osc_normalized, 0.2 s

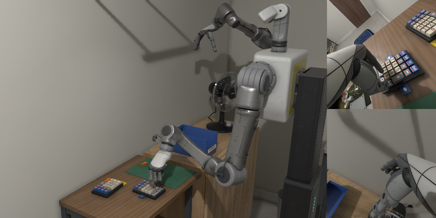R 535 -256 1382, 0 0 -100, 100 -6 0, 104, tips 9 -10 133, 25 112 135, 7 113 135, -11 113 131. L 441 362 853, 0 -6 -100, 5 -100 6, 13, tips 15 -30 134, 16 -72 136, 7 -47 73, -10 -44 65. Base. Camera -365 1536 1647, 52 -80 -30, -83 -55 1

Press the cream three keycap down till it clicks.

[-0.001, -0.003, 0.000, 0.000, 0.000, 0.000, -1.00, 0.000, 0.000, 0.000, 0.000, 0.000, 0.000, 0.000, 0.000, 0.000, 0.000, 0.000, 0.000, -0.006, -0.042, -0.013, -0.054, -0.002, -0.001, 0.76, -0.001, -0.005, 0.006, 0.000, 0.000, 0.000, 0.000, -0.005, 0.017, 0.000, 0.000, 0.016, 0.000, 0.000, 0.000]
